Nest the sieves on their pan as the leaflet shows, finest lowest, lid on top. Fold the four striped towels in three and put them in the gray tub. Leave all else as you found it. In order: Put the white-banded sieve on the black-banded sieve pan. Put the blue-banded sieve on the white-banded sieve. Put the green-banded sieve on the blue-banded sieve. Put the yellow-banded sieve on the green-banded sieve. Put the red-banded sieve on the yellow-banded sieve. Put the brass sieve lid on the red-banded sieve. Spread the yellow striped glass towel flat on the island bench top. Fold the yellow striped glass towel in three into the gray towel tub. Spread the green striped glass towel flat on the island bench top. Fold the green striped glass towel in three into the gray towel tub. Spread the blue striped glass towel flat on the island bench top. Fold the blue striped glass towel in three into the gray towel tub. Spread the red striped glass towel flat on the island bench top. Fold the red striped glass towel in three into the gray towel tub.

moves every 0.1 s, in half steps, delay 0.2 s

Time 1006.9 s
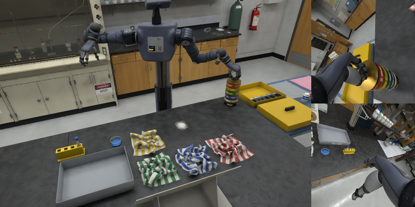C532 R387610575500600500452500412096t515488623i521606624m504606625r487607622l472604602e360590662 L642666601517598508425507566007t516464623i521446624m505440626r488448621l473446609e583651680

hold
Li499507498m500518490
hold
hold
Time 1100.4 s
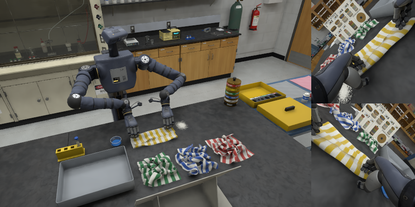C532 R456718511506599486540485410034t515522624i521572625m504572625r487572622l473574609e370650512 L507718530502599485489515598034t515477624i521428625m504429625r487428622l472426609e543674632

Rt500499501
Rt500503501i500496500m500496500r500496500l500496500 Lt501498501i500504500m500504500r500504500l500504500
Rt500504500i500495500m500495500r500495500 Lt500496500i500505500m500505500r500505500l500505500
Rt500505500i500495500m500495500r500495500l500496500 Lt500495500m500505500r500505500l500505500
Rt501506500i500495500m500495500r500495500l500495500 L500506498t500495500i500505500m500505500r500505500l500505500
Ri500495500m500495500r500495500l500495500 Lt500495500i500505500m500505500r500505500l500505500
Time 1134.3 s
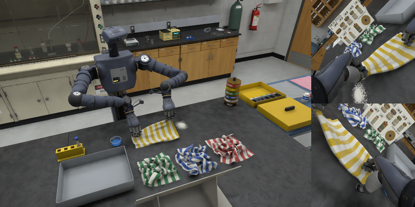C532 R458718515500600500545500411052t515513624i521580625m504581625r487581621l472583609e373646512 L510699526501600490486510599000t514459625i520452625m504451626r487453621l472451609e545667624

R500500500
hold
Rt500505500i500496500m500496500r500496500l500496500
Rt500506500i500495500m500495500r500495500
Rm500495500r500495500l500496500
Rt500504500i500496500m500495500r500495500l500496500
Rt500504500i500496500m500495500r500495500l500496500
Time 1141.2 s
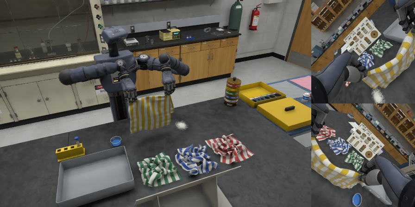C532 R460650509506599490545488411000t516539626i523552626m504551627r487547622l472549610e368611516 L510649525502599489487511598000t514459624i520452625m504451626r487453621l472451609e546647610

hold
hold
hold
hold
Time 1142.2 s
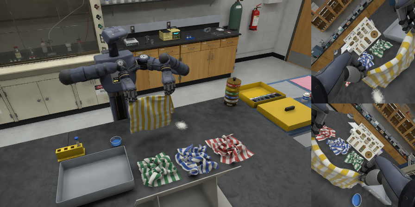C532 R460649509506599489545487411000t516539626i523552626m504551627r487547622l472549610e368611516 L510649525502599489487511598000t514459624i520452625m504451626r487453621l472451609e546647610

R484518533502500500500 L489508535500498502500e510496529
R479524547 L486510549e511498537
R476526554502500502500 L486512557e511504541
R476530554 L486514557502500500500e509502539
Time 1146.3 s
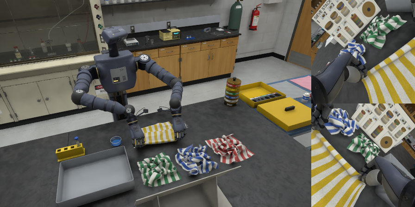C532 R467712479500600499545500411000t516539625i522554626m504553626r487552622l472553609e378643512 L523712491499600499485500599000t515458623i520449625m503448626r487448622l472447610e531669594

Rt500491500i499507500m500509500r501506499l501506500 Lt500509501m500492500r501492499l501494499
Rm500505501 Lm500497500
Ri500499500
R500500500
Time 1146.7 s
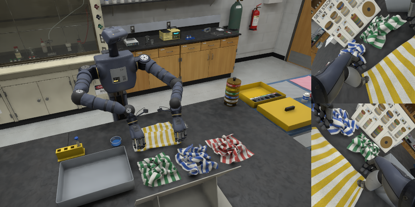C532 R467712479500600499545500411028t515526624i521569625m504568625r488568622l472569610e378643512 L523712491499600500485500599026t515474624i521433625m504432625r488434621l472431609e531669594

Rm500499500
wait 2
R500488502500498498500t500492501i500508500m500509500r500509500l500509500 L500488504t500508500i500492500m500492500r500492500l500492500
R498474506500496498500 L499474508498500498500t500510500i500490500m500489500r500490500l500490500
R493456514498494498500 L497456518496500498500
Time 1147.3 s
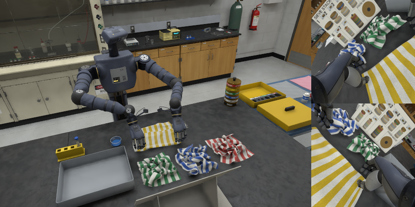C532 R467711479500600499546500411027t515526624i521568625m504567626r488568622l472570610e378643512 L523712491499600500485500599027t515474624i521432625m504433626r488432621l472430609e531669594

R490446527496490498500t500497500 L492446529
R485452543498484498500 L486452549498500500500
R480470555500482500500 L483468567
R477482561500482500500 L480482575
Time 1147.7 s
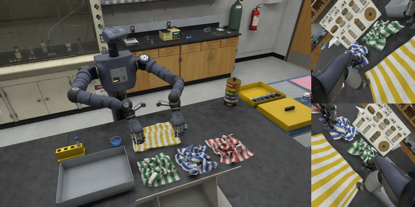C532 R466702483502600497551497414043t515518625i521576625m504576626r488577622l472578610e374638512 L522702496501600497485503599046t515483624i521423625m504422626r488422621l472420609e535667598

R477488563500482500500 L478488575
R475494564502482500500 L478494577
R475502566502480502500 L478500577e524492560
R473510570502480502500 L478508577504500500500
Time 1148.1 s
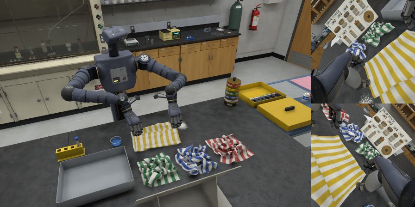C532 R461698497503600497563496422043t515518625i521576625m504576626r488577622l472578610e366635511 L517698512501600496485504599046t515484624i521423625m504422626r488422621l472420609e541666610

R473516570502482502500 L478516575
R475520568504482502500 L479522571504500502500
R477518563504482502500 L481520565504500502500
R483514547502486502500 L486514549
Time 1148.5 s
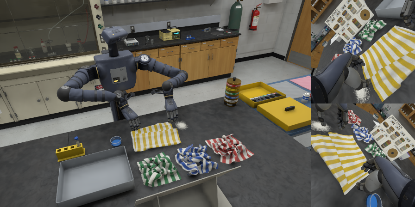C532 R455700512501600499573498432043t515518625i521576625m504576626r488577622l472578610e359635512 L513700528501600498485502599046t515484624i521423625m504422626r488422621l472420609e545666623

R490510529502492502500 L492510531504502500500
R495506514 L495506514
R498502504500498500500
hold
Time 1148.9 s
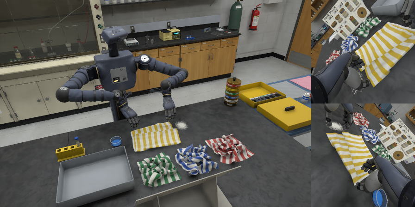C532 R452703521500600500579500439044t515518625i521576625m504576626r488577622l472578610e357637512 L510703538501600500486500599047t515484624i521423625m504422626r488422621l472420609e547665632

hold
R500502500500496500500 L500500500
R502504500500490500500 L500504500
R502508498498482502500e494490500 L500508500
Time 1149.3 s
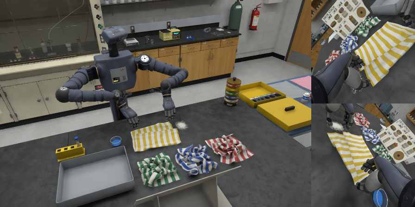C532 R452703522500600500580500440044t515518625i521576625m504576626r488577622l472578610e356637512 L510703538500600500486500599047t515484624i521423625m504422626r488422621l472420609e547665632

R502510498498476502500 L500512498
R502510498498472500500 L502514498
R502512496496470500500 L500514500
R502510496496470500500 L500514500
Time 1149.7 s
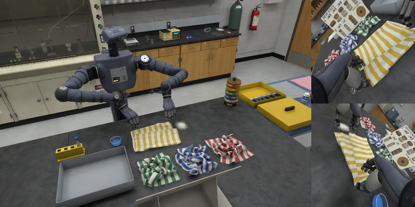C532 R452705521499600499588500452044t515518625i521576625m504576626r488577622l472578610e356636512 L510705538500600500486500599047t515484624i521423625m504422626r488422621l472420609e547665632

R502512498496470500500 L500514500
R504512498496468500500 L500514500
R502512498498470502500 L500514498498498500500
R502512498498470502500 L502514498
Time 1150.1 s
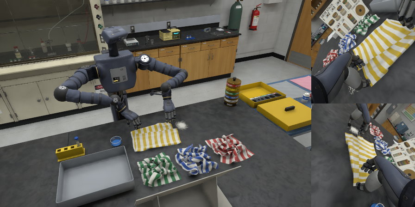C532 R453707521500600496596499472044t515518625i521576625m504576626r488577622l472578610e354635512 L510708538500600500486500599047t515484624i521423625m504422626r488422621l472420609e546666632

R502514498498470502500 L502514500
R502518498496470500500 L500518500
R502524498496472500500 L500524498
R500530498498482500500 L500530498
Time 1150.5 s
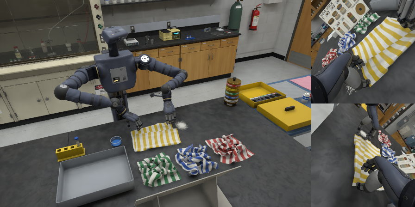C532 R454711520500600494600500498044t515518625i521576625m504576626r488577622l472578610e356633512 L511712538500600500485500599047t515484624i521423625m504422626r488422621l472420609e546668633

R500534500500492500500 L500532500
R500528502 L500524500
R500516500 L498514502
R500508500 L498506502
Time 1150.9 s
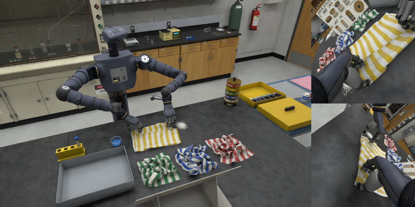C532 R454718520501600492600500510044t515518625i521576625m504576626r488577622l472578610e358635512 L511718537500600500485500599047t515484624i521423625m504422626r488422621l472420609e545670633

hold
Ri501501500 Lt500501500
hold
Rt500505500i501496501m500495500r500496500l501498499 Lt500495500i500504500m500504500r500504500l500505500
Rt500506500m500494500r500495500l501497499 Lm500505500r500505500
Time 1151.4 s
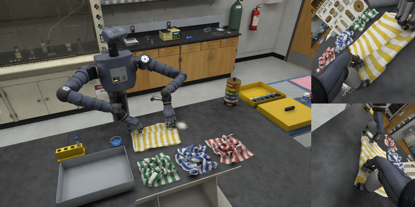C532 R454719520501600492600499509043t515517625i521575625m504576626r488577622l472578610e358636512 L511719537501600499485501599046t515484624i521423625m504422625r488422621l472420609e545671634

Ri500495500m500494500r500495500l500496500 Li500504500m500505500l500505500
Rt500505500i500493500m500494500r500495500l500495500 Lt501496500i500504500m500505500r500505500l500505500
Rt500505500i500493500m500494500r500495500l500494500 Lt501496500i500504500m500505500r500505500l500505500
Ri500494500m500494500r500495500l500495500 Lt501496500i500504500m500505500r500505500l500505500
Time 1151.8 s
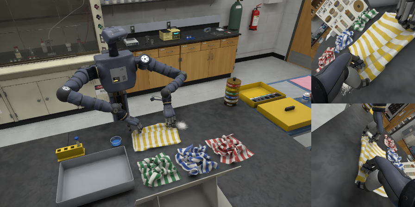C532 R454718520502600492600499509033t515523625i521572626m504570626r488572622l472575609e358636512 L510719537501600499485501599039t514480624i521427625m504427625r488427621l472426609e545671633

Rt500505500i500492500m500494500r500495500l500495500 Lt501496500i500504500m500505500r500505500l500505500
Rt500505499i500492499m500494499r500495500l500495500 Lt500495500i500504500m500505500r500505500l500505500
Rt500505499i500492499m500494499r500495500l500495500 Lt500495500i500504500m500505500r500505500l500505500
Rt500504500i500491499m500494500r500495500l500495500 Lt500495500i500504500m500505500r500505500l500505500
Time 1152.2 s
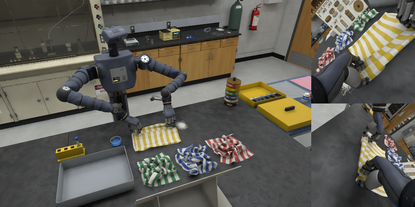C532 R454718520502600492600499509021t515528625i521566626m504563626r488566622l472568609e358636512 L510719537500600500485501599030t515477624i521432625m504433625r488433621l472432609e545671633

Ri500496499r500495500l500495500 Lt500495500i500504500m500505500r500505500l501505500
Rt500503500i500498499m500495500r500495500l500495500 Lt500495500i500504500m500505500r500505500l501505500
Rt500505500m500494500r500495500l500495500 Lt500495500i500504500m500505500r500505500l500505500
Rt500505500m500494500r500495500l500495500 Lt500495500i500504500m500505500r500505500l500505500
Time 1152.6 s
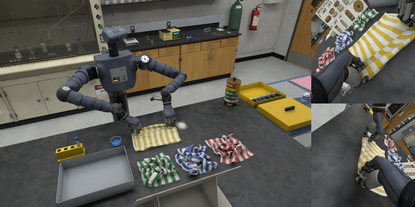C532 R454718520502600492600499509012t515532625i522561626m504556626r488559622l472562609e358636512 L510719537500600499485501599019t515472624i521437625m504439625r488439621l472438609e545671633

Rt500505500m500494500r500494500l500495500 Lt500495500i500504500m500505500r500505500l500505500
Rt500506500m500493499r500494500l500495500 Lt500494500i500504500m500505500r500505500l500505500
Rt500507500m500496499r500494500l500495500 L504506500t500494500i500505500m500505500r500505500l500505500
Rt500508499m501497498r500495500l501495500 Lt500494500i500505500m499505500r500505500l500505500
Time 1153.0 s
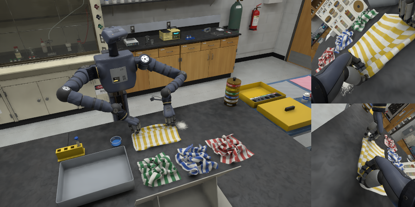C532 R454718520502600492600499509007t515535625i522562626m503552627r487553622l472555609e358636512 L510719537500600499485501599009t515467625i521442625m504444625r488445622l472445609e545671633

Rm501495498r500498500l501497500 Lt500493500i500505500m499505500r500505500l500504500
Rt501512496i499495499m501492497 L504506500t500492500i500506500m500506500r500504500
Rt503519492i499491497m501489495 Lt500496499i500507499m500506499
Rt503524489i499488496m501488494 Li500508498m500502499
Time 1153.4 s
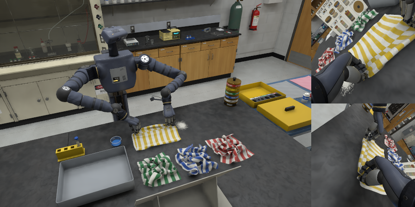C532 R454718520502600492600499510004t514539626i522561626m504553628r487548622l473550609e358636512 L510718537500600499485501599002t515463626i521445626m504448626r488451622l472450609e545671633

Rt503523490 Lt501485495i499508497m500505497
L504508502502500500500t502475492i499511496m501506497
Lt503469489i498513494m501509496
hold
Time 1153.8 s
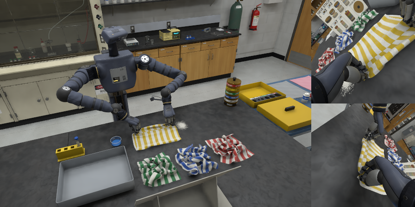C532 R454718520502600492600499510000t514541624i521558625m503553628r487548622l473550609e358636512 L510718537500600499485501599000t515464626i521448626m503450626r488453622l472451609e545671633

hold
hold
R496494498500502502500 L506496502
R496482496502504502500 L508484501
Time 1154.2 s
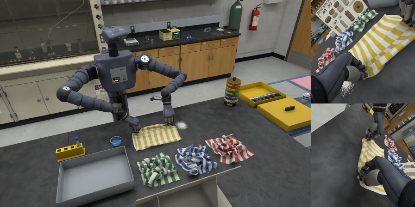C532 R454718520502600492600499510000t514541624i521558625m503553627r487548622l473550609e358636512 L510718537500600499485501599000t515461626i520446626m503449626r488453622l472451609e545671633

R499460492502508502500 L508460497
R499440490502512502500e490462503 L506440494
R499428486504516498500e490458505 L507428490498500500500
R501428482504516496500e483460507 L507426486496500500500
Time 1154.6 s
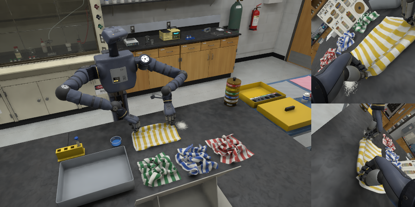C532 R454712519500600493600500505000t515542624i521558625m503552627r487548622l473550609e357634512 L511712537500600500485500599000t515461626i520446626m503449627r488453622l472451609e545669633

R503428480502518496500 L505428482496500498500
R505428480502518496500 L505428480496500498500e506476476
R506428478502518494500 L507428480496500500500e506472478
R503430480502518494500 L507428482494500500500
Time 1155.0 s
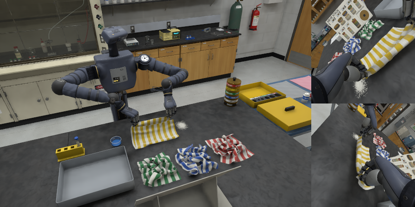C532 R455696515503600496600497492000t515542624i521558625m503553627r487548622l473550609e354625513 L512697533501600497485503599000t515461626i520446626m503450627r488453622l472451609e547665629

R503428480502518496500 L505428482494500500500
R505428480502518496500 L505428480496500500500
R506430478500516494500 L506428478494500498500
R506430476500516494500 L508430477494500498500
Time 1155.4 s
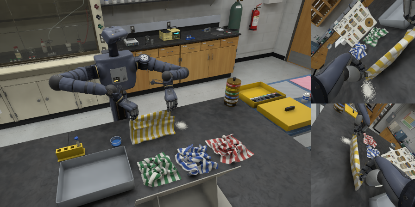C532 R456680511506600497597493479000t515542624i521558625m503553628r487548622l473550609e351618515 L513680529501600493485507599000t515461626i520446626m503450627r488453622l472451609e548659624

R506432472498516494500e499466512 L508432475494500500500
R508432471498514494500 L510432473494498500500
R510434469498514496500 L508434473494500498500
R510434469496514496500 L510434471494500498500
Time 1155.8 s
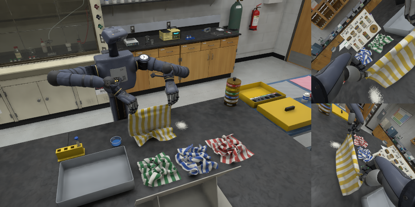C532 R458665505511599496594489467000t515542624i521558625m503553628r487548622l473550609e350612517 L515665523501599489485511598000t515461626i520446626m503450627r488453622l472451609e547655618

R508436469496514494500 L510434469492500499500
R508434469496514494500 L508434469492500499500e492470469
R510434467496514494500 L508434469494500498500e490464467
R510434467496514494500 L510436469494500498500
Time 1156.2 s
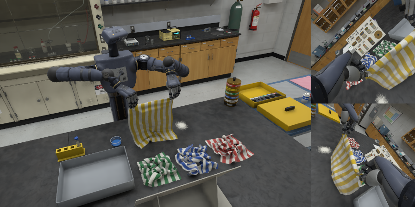C532 R460650498514599493589484457000t515542624i521558625m503552628r487548622l473550609e351607519 L517650516502599484485516598000t515461626i520446626m503450627r488453622l472451609e545649610

R513442461496512494500 L513440463492500499500
R516448453496512494500 L515446455492500499500
R516458445494512494500 L518456447492500497500
R518466441494510494500 L520462441492500497500
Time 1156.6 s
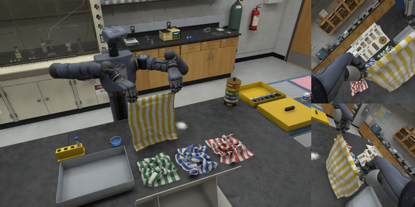C532 R463636489518598489584479449000t515542624i521559625m503552628r487548622l473550609e354602520 L520636508503598479485521597000t515461626i520446626m503450627r488453622l472451609e543642602

R518472441494510494500 L520466441492500497500
R518476445494510496500 L520470445490500497500
R513480459496506496500 L515478459
R508486475498504496500 L510486477496498500500
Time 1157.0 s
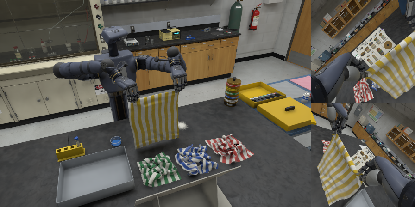C532 R467629476521596484578473444000t515542624i521559625m503552628r487548622l473550609e360602520 L524628495504597474486526596000t515461626i520446626m503450627r488453622l472451609e538637593

L503492490
R500498498e502492506
Re502492506
hold
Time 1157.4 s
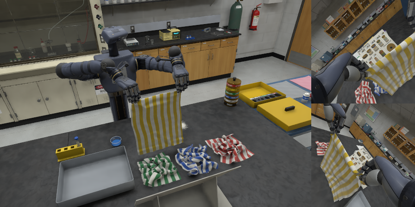C532 R469627471523596483576471442000t515542624i521559625m503552628r487548622l473550609e364602519 L526626490504596472485528595000t515461626i520446626m503450627r488453622l472451609e535634589

hold
hold
hold
hold
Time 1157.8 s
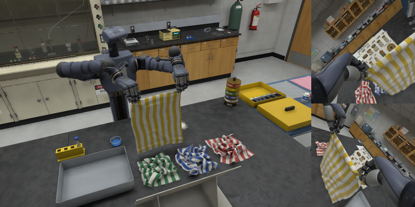C532 R469627471523596482576471442000t515542624i521559625m503552628r487548622l473550609e365601520 L526626490504596472485529595000t515461626i520446626m503450627r488453622l472451609e535635589

hold
hold
hold
hold
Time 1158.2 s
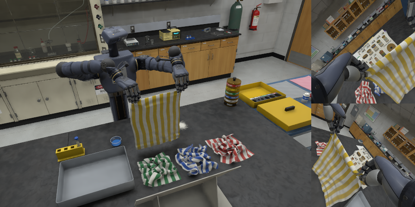C532 R469627471523596482576471442000t515542624i521559625m503552628r487548622l473550609e364601520 L526626490505596472485529595000t515461626i520446626m503450627r488453622l472451609e535635589

hold
hold
hold
hold
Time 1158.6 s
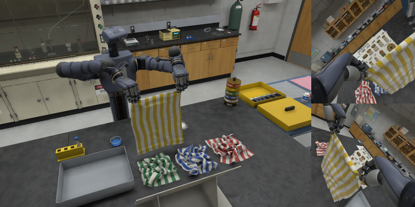C532 R469627471523596482576471442000t515542624i521559625m503552628r487548622l473550609e364601520 L526626490504596472485529595000t515461626i520446626m503450627r488453622l472451609e535635589

hold
hold
hold
hold
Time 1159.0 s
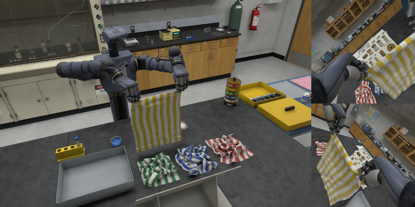C532 R469627471523596482576471442000t515542624i521559625m503552628r487548622l473550609e364601520 L526626490504596472485529595000t515461626i520446626m503450627r488453622l472451609e535635589

hold
hold
hold
hold
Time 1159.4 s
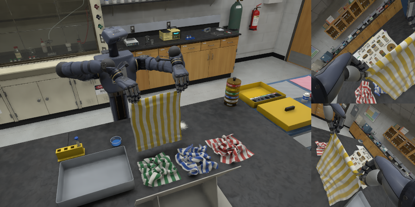C532 R469627471523596482576471442000t515542624i521559625m503552628r487548622l473550609e364601520 L526626490504596472485529595000t515461626i520446626m503450627r488453622l472451609e535635589

hold
hold
hold
hold
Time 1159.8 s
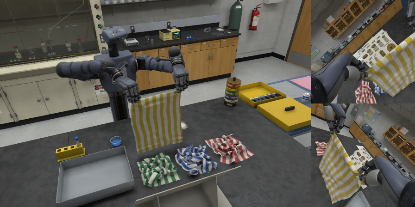C532 R469627471523596482576471442000t515542624i521559625m503552628r487548622l473550609e364601520 L526626490504596472485529595000t515461626i520446626m503450627r488453622l472451609e535635589

hold
hold
hold
hold
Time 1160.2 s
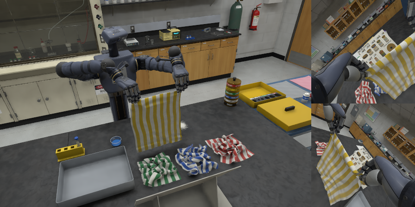C532 R469627471523596482576471442000t515542624i521559625m503552628r487548622l473550609e364601520 L526626490504596472485529595000t515461626i520446626m503450627r488453622l472451609e535635589

R500500494 L503504492
R503502486 L503508486498502500500
R501514490 L501522488e502506500
R498526500 L498534496
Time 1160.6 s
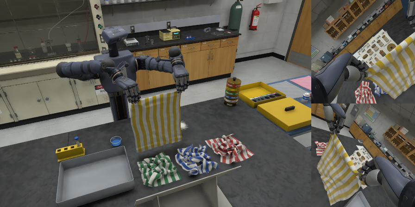C532 R469627470523596482576471442000t514542624i521559625m503552628r487548622l473550609e365601520 L526626489504596471485529595000t515461626i520446626m503450627r488453622l472451609e534635589

R493532520500500502500 L493538518502500500500
R487534539 L487534537
R482530551502500502500 L484530547502500500500
R482528553 L484530551504500500500
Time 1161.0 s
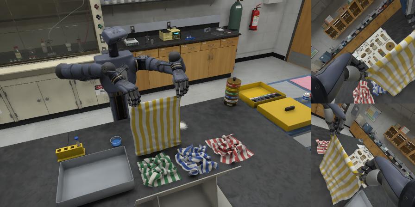C532 R468633472522596482576472442000t515542624i521559625m503552627r487548622l473550609e364603519 L525634490504596472486529595000t515461626i520446626m503450627r488453622l472451609e536638591

R483532547502500504500 L484532547504500502500
R485538543504500504500 L485536541506500502500
R487540541504498504500 L487540539506500500500
R487542539504498506500 L487542539506500500500
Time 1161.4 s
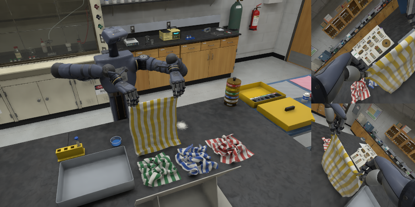C532 R464640483520597484577474442000t515542624i521559625m503552627r487548622l473550609e357602520 L521641501504596474486527595000t515461626i520446626m503450627r488453622l472451609e541644599

R487542539504498506500 L487542539506500502500
R487542541504498504500 L487542539508500503500
R485542541504498504500 L487542539508500501500
R485542539504498506500e494500500 L487542539506500500500e511510535
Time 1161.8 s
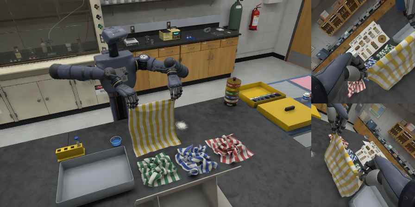C532 R462649492517598486579478442000t515542624i521559625m503552627r487548622l473550609e354603520 L519650510503597478485523596000t515461626i520446626m503450627r488453622l472451609e544649606

R487542539504498506500e496500500 L487542539506500500500
R489542541504498504500e496504498 L487542539506502500500
R487544539506498504500 L487542539506502500500
R485542539504498506500 L487542539508500503500
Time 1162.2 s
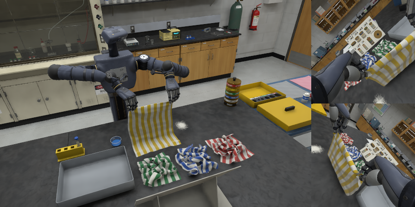C532 R459659501514598489580482443000t515542624i521559625m503552627r487548622l473550609e352604520 L516659519503598482485518597000t515461626i520446626m503450627r488453622l472451609e546652613

R485542539504498506500 L487544539508500503500
R487542539504498504500 L487542539506500500500
R487542539504498506500 L487540539508500501500
R487542541505498508500 L487542539508500501500
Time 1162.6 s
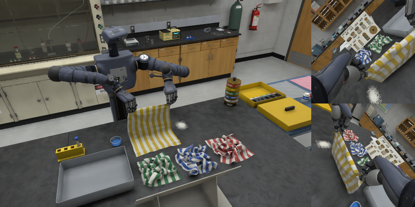C532 R456668510510599492581487443000t515542624i521559625m503552627r487548622l473550609e352606519 L513669528502599487486513598000t515461626i520446626m503450627r488453622l472451609e548655621

R487542541506498506500 L487542539508500501500
R487542539504498506500 L487542539508500503500
R487542539503498508500e512506495 L487542537510500503500
R487542541505498508500e516506495 L487542539510500501500
